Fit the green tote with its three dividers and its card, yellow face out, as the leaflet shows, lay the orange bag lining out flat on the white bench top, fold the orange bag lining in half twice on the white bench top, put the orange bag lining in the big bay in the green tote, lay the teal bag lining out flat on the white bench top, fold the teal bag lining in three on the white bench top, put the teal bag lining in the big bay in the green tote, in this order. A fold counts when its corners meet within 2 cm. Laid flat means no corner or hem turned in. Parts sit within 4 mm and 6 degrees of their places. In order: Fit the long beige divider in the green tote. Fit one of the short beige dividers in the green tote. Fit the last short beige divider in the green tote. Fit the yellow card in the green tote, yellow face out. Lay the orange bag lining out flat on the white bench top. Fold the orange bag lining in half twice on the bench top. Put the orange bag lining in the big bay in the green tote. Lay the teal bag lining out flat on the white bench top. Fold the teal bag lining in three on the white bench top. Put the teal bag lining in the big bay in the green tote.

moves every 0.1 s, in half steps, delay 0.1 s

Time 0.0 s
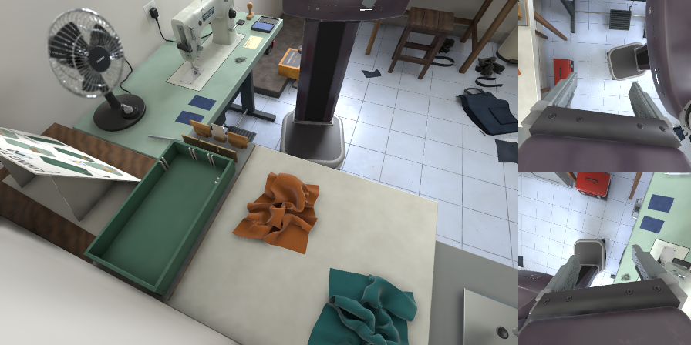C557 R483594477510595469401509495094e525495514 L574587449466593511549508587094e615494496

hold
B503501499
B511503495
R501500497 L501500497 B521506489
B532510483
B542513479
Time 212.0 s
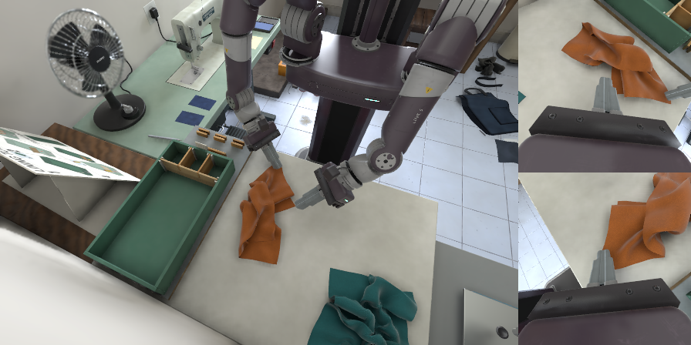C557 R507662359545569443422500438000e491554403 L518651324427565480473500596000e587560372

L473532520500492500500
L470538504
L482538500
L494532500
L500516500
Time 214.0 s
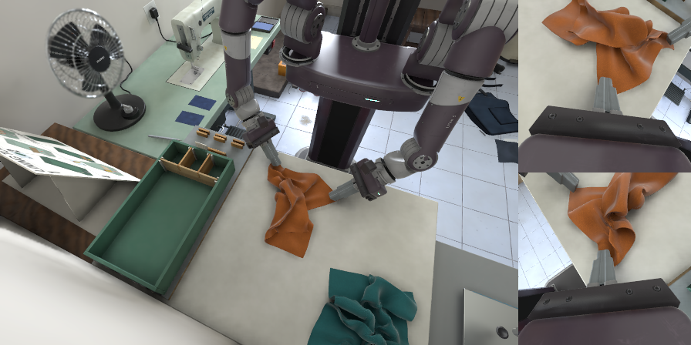C557 R507662362545569443422500438000e491554405 L547661335427567490487501599000e601560370

R499504508e509506514 L560506549502512496500e515492496
L538506533502508496500e518494503
L517506517
L505506506503502497500
R500504503
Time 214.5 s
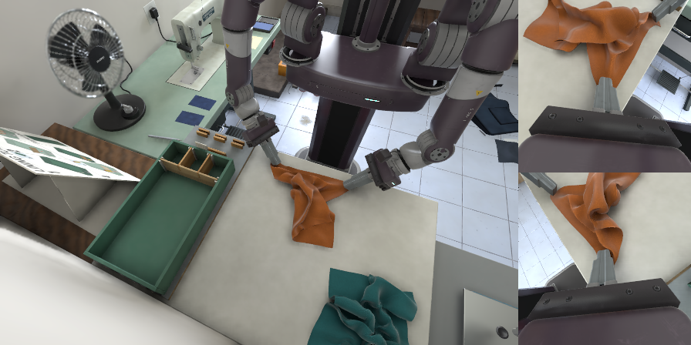C557 R507662363545569443422500438000e492555407 L555661341427568494493501600000e605558371

hold
R500500503
R500480500
R500458497
R501444486
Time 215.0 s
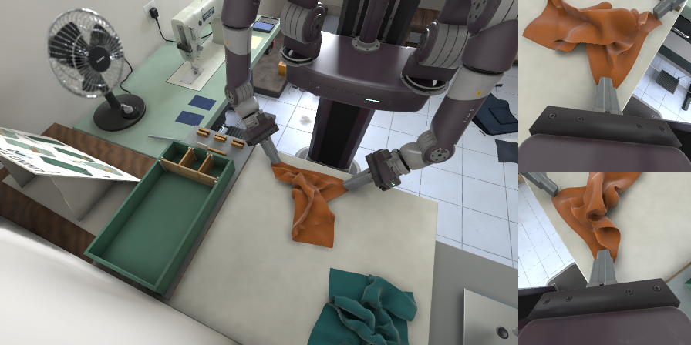C557 R507658363544570444421500438000e494551409 L555661341427568494493501600000e605558370

R502442472500502500500
R503446451500506500500
R504450434501506502500
R507454424501506502500
R508462423500508500517
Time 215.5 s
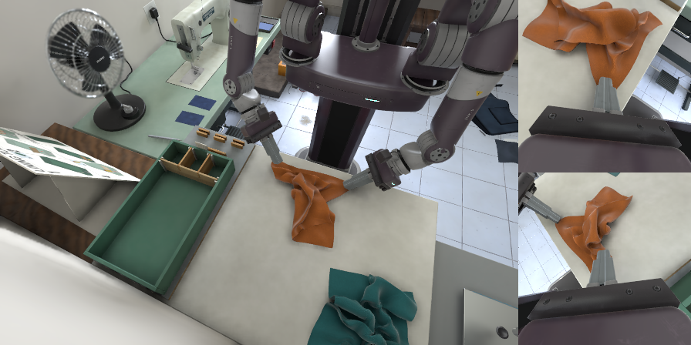C557 R507644349541571443419500441000e502542408 L555661341427568494493501600000e605558370

R511472420500508500500
R514484420500508500519
R515494419499508498500
R518502425497508500500
R511502451
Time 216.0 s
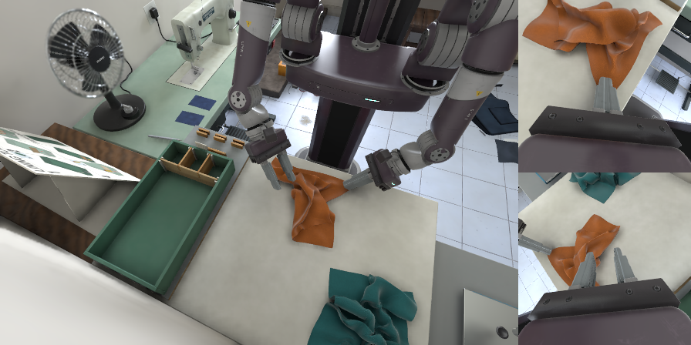C557 R511641328537571440415500447035e506543399 L555661341427568494493501600000e605558371

hold
hold
hold
hold
hold
R535508492507508499500
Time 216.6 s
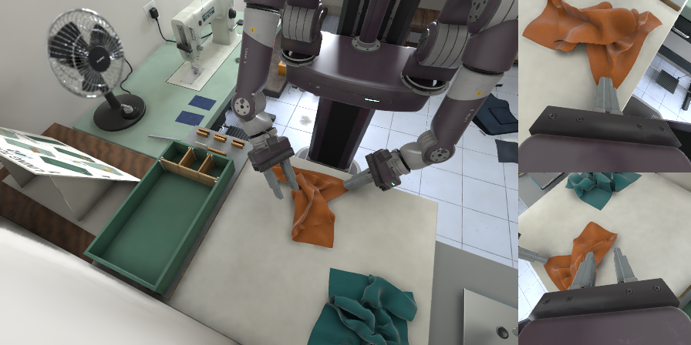C557 R511641326537571439415500448035e507544398 L555661341427568494493501600000e605558370

R568518482513514500500
R584522479514518498500
R583522480514518498500
R575524481512516498500
R567530480510512497500
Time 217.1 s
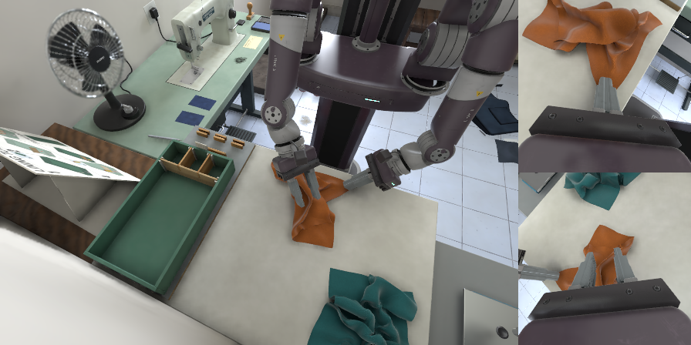C557 R528646321530577443409506460035e520546393 L555661341427568494493501600000e605558370

R550540482509506495500
R531544481505502493500
R515540490
R506532498
R501526502
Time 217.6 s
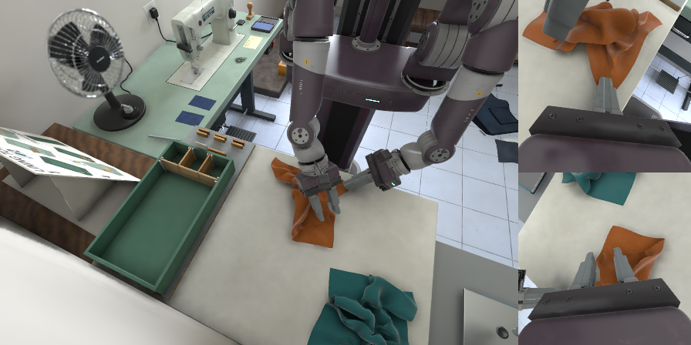C557 R537656317530579446407511464035e523554386 L555661341427568494493501600000e605558370

R500522503
R498512501
hold
hold
hold
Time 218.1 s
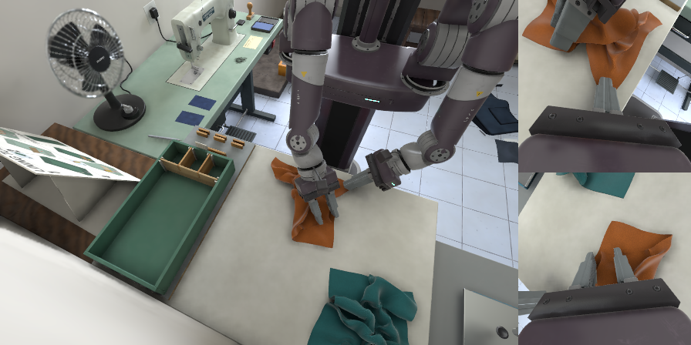C557 R537660317531578446407511464035e523557385 L555661341427568494493501600000e605558370

hold
R500502500502500496500
R500506500504500492495
R497506500504500492500
R494502500502500493492
R493502501502500493500
R492502499502500493494
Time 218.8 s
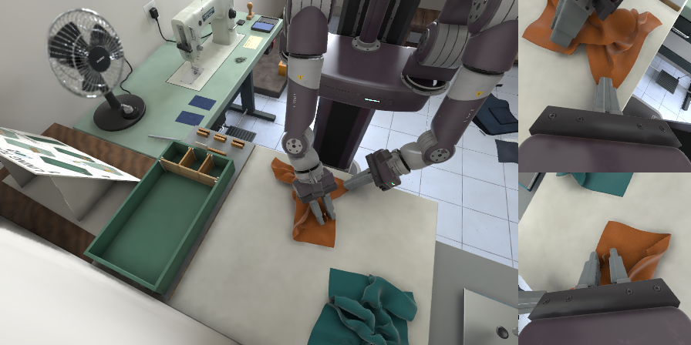C557 R537661316535578448408518464022e521558383 L555661341427568494493501600000e605558370

R492502499504500492500
R492502499505500493494
R492504499503500495500
R492502496500500497497
R493502498500500503500
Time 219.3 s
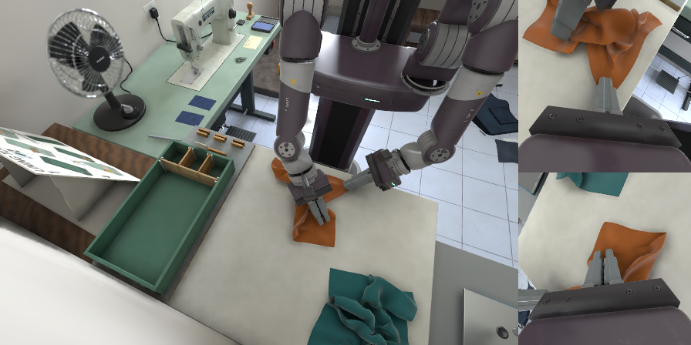C557 R534661316540577450410524465002e518559381 L555661341427568494493501600000e605558370

R493500498498500507500
R494500500496500508500
R497498500498502507500
R500498500500502506500
R501498502498500504500
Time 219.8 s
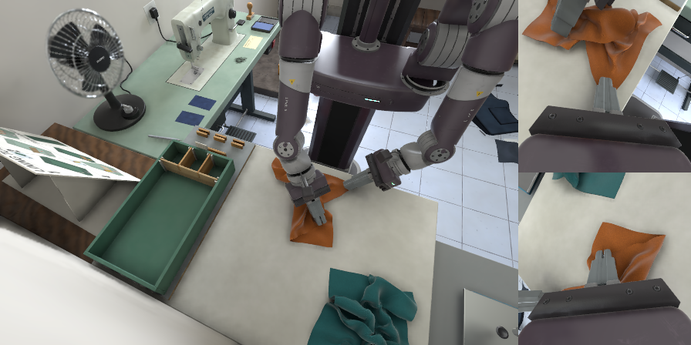C557 R533661315536578448408519465002e519558382 L555661341427568494493501600000e605558370

hold
hold
R500498500
hold
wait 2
R498480501494500508500
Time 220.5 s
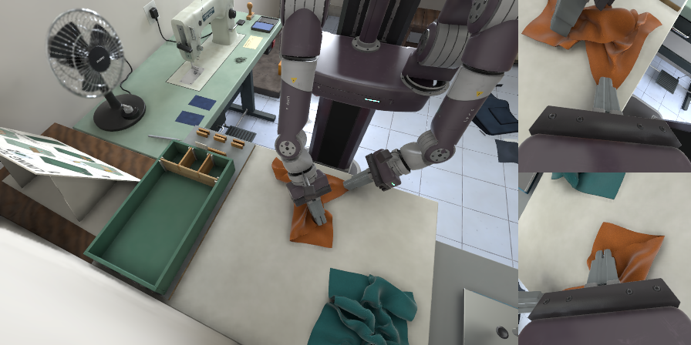C557 R533661315535578448408517465002e519558382 L555661341427568494493501600000e605558370

R497460500489500517500
R497450500486500520500
R497456500489500517500
R500472500493500511500
R500490500
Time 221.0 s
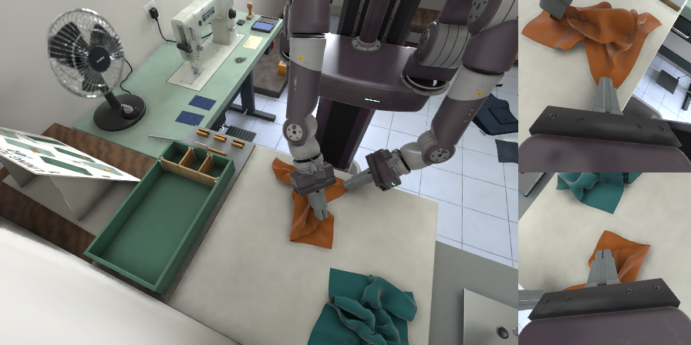C557 R532651315524576440407501464002e523552390 L555661341427568494493501600000e605558370

hold
hold
hold
R484462503
R466428503
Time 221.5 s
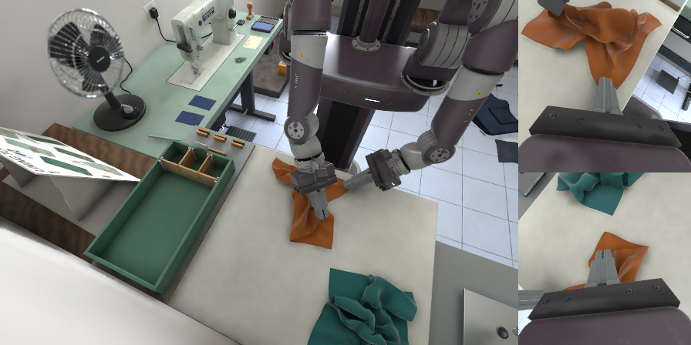C557 R531649315524577440407501464002e522550391 L555661341427568494493500600000e605558370

R454412502
R453420500
R442434494500502500500
R432448487498504501500
R418468477497504500500
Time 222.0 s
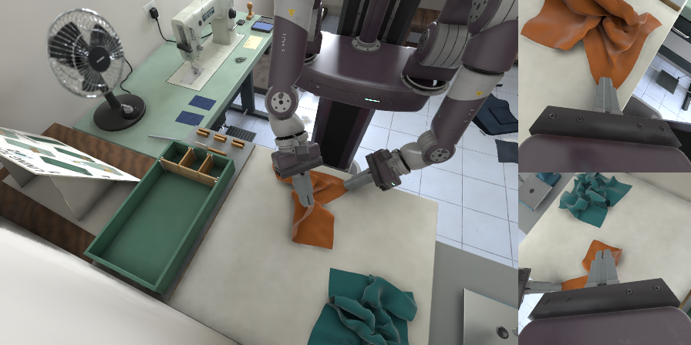C557 R517630314523576439406500465002e516537396 L555661341427568494493501600000e605558370

R409484469497506500500
R408502465497506500500
R414516466496506498500
R425530467496506498500
R436542468
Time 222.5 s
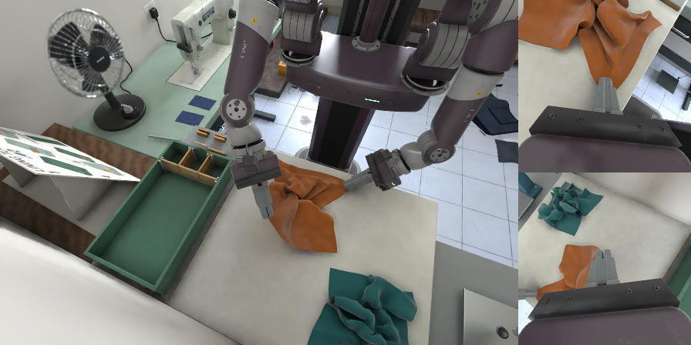C557 R494632305521574437405501469002e504545390 L555661341427568494493501600000e605558370

R446552467496504501500
R449558467496506501500
R455556468
R457552468497506500500
R464548470496506501500
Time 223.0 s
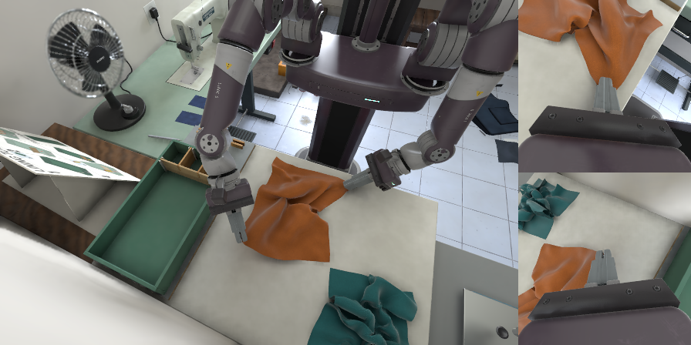C557 R481647297519573435404501472002e495561381 L555661341427568494493501600000e605558371

R471542472496506501500
R483526483496506501500
hold
hold
R503498500500500500500
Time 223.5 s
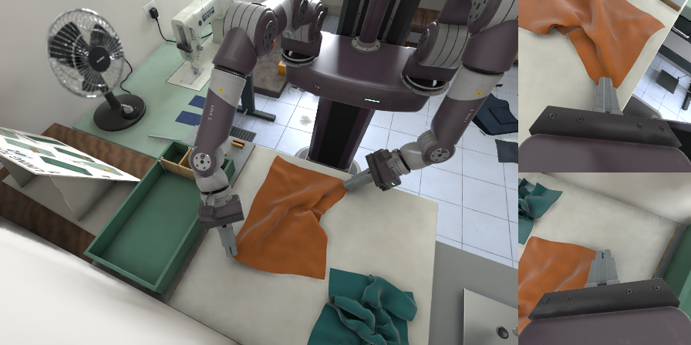C557 R476653293517572433403500476002e493568379 L555661341427568494493501600000e605558371

hold
hold
R493512498504512502500
R486524496510524502500
R483532496515528503500
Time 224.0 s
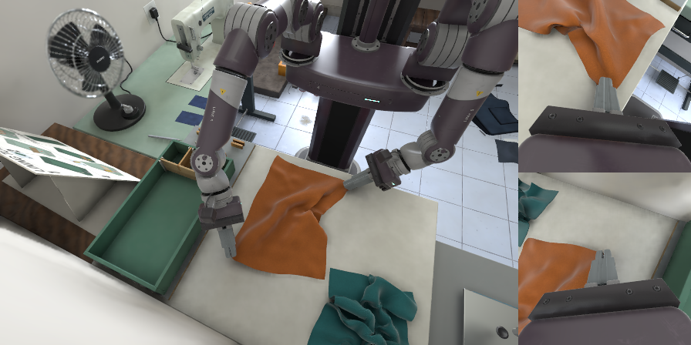C557 R475655292511575434401501484002e494569378 L555661341427568494493501600000e605558371

R485528494515526503507
R490518498507518502500
R497506500501508502500
hold
R501500502500500500507
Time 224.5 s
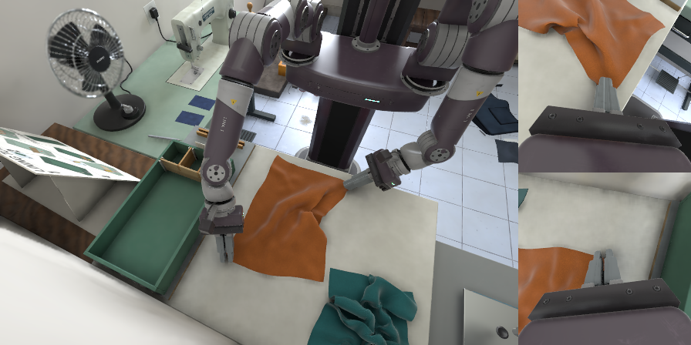C557 R472660291502579438400500496008e495571375 L555661341427568494493501600000e605558371

hold
R498500501500500500506
R496500501501500502500
R493500501503502500505
R493500501
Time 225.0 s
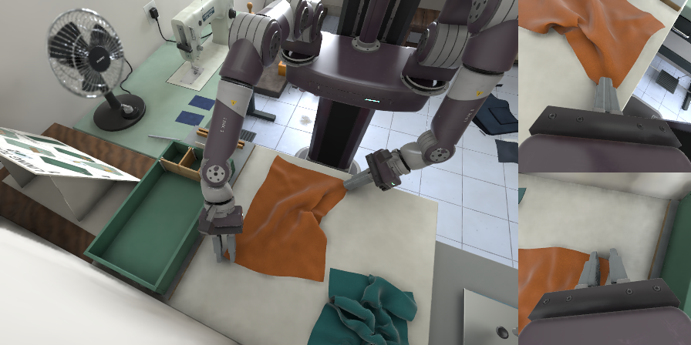C557 R472660291502579439400500497026e495572375 L555661341427568494493501600000e605558371

R493500501501502502500
R496500501501502502500
hold
hold
hold
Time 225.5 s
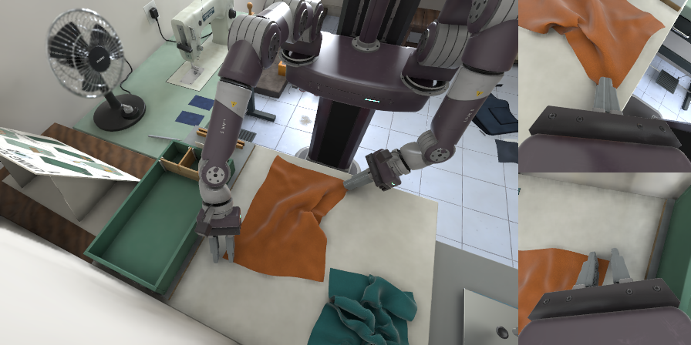C557 R470660291501580440400500498026e495572375 L555661341427568494493501600000e605558371

R508474501497496500500
R521450498496492498491
R555448493490488498500
R589462491482484497491
R612470487479480497500
R619474486476480497493
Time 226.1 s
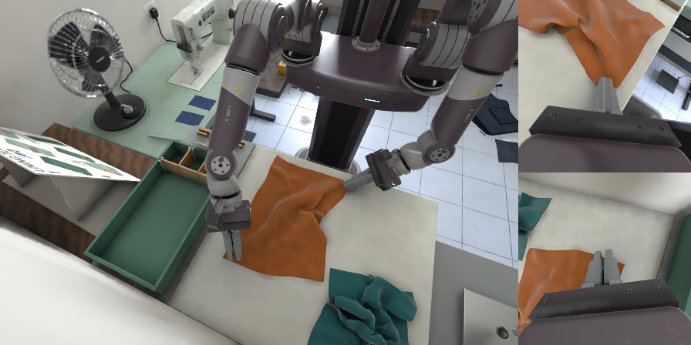C557 R484651289508574433401501488008e502563377 L555661341427568494493501600000e605558371

R622480486479482497500
R616486489482482497500
R603496489489484496500
R592506491496488498500
R586512493499490498500
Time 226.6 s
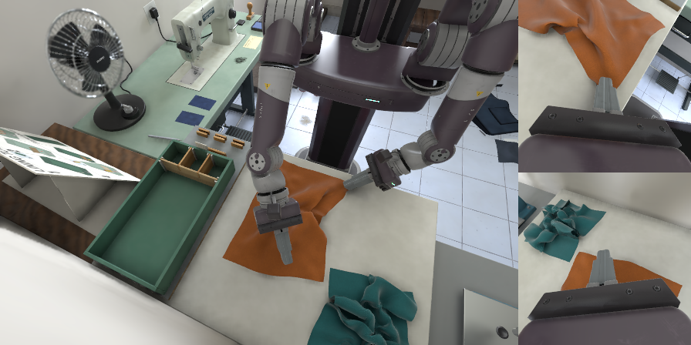C557 R513647286521563425404500473000e514564378 L555661341427568494493501600000e605558371

R579512494500492500500
R550508497
R518502500
hold
hold
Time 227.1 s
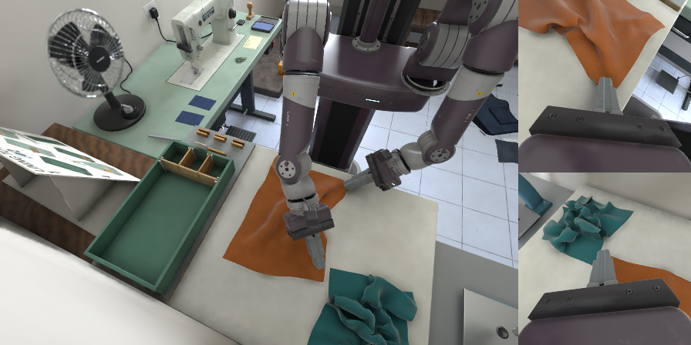C557 R526650284524563426405500469000e520566377 L555661341427568494493501600000e605558370

hold
hold
hold
R498498501
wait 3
R506516498503500500500
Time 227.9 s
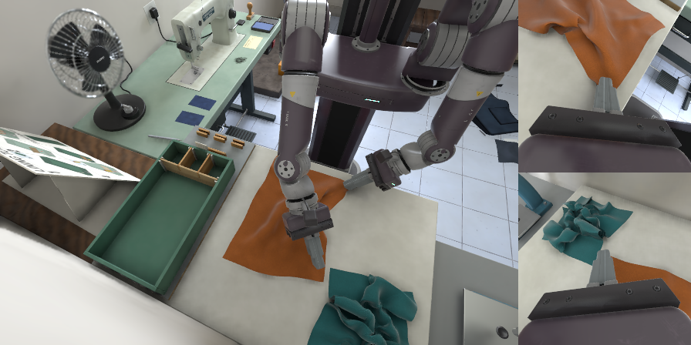C557 R526650284524563426405500469000e519566377 L555661341427568494493501600000e605558370

R512534493507498502500
R514544491508498504500
R512540493508500504500
R507536496
R503530500
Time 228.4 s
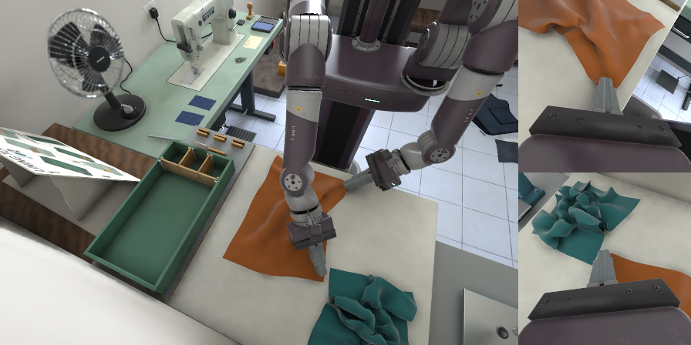C557 R529660282523568430405500468000e521573372 L555661341427568494493501600000e605558371

R500518503
hold
hold
R493506485
R487506469
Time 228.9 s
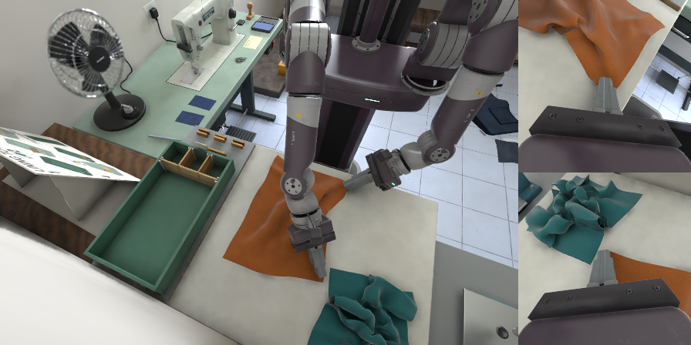C557 R528662281523567430405500468000e521575371 L555661341427568494493501600000e605558370

R483506462
R482506460
R482506460
R482504460
R482504460
